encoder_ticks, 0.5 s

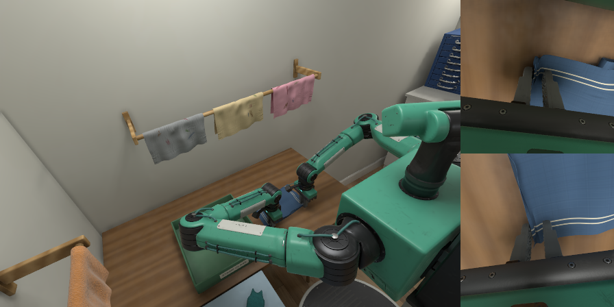R joints 83 24 -107 113 75 -74 4, 454 -34 793, 1 1 -100, 100 -3 1, 17. L joints 83 44 -108 122 72 -73 -10, 450 169 793, 2 0 -100, 100 -3 2, 15. Torso joints 598. Base. Camera -103 559 1730, 74 -32 -60, -48 -87 -13
2995,2315,828,3329,2907,1211,2090,17,2988,2549,821,3431,2862,1215,1931,15,598,0,0,2048

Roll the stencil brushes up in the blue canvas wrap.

2994,2312,825,3327,2905,1208,2092,4,2986,2549,821,3426,2869,1216,1925,9,598,0,0,2048
